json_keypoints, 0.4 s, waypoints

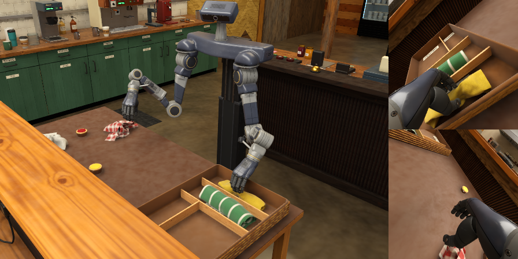R 419 -302 148, 0 0 -100, 84 54 0, 57, tips 15 11 124, 21 83 125, 4 83 125, -12 83 121, -27 86 109. L 437 466 57, -1 -4 -100, -99 10 0, 28, tips 15 -27 124, 21 -70 125, 4 -71 125, -13 -71 122, -27 -74 109. Base. Camera 1498 1201 964, -65 -62 -44, -69 72 0
{"right": {"points": [418.9, -302.4, 267.6, 386.5, -323.0, 147.5, 451.2, -281.3, 147.6], "thumb": [15.0, 10.9, 124.3], "index": [20.9, 82.8, 125.3], "middle": [3.9, 83.1, 125.2], "ring": [-12.3, 83.4, 121.4], "little": [-27.4, 85.5, 109.2]}, "left": {"points": [437.6, 470.6, 176.5, 412.9, 468.9, 56.6, 461.0, 463.9, 56.5], "thumb": [15.4, -27.1, 123.6], "index": [20.9, -69.8, 125.2], "middle": [4.2, -71.0, 125.1], "ring": [-12.6, -71.4, 121.7], "little": [-27.2, -73.8, 109.0]}, "base": [0.0, 0.0, 0.000]}

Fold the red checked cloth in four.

{"right": {"points": [418.9, -302.3, 267.8, 386.7, -323.2, 147.8, 450.9, -280.8, 147.8], "thumb": [15.0, 11.1, 124.3], "index": [20.8, 83.3, 125.2], "middle": [4.0, 83.2, 125.2], "ring": [-12.2, 83.9, 121.3], "little": [-27.3, 84.7, 109.3]}, "left": {"points": [437.9, 471.3, 191.1, 399.6, 470.5, 71.3, 474.2, 462.8, 71.0], "thumb": [15.0, -10.8, 124.2], "index": [20.9, -82.7, 125.4], "middle": [4.2, -82.6, 125.2], "ring": [-12.6, -83.1, 121.7], "little": [-27.2, -83.2, 109.0]}, "base": [-0.1, -0.2, 0.000]}
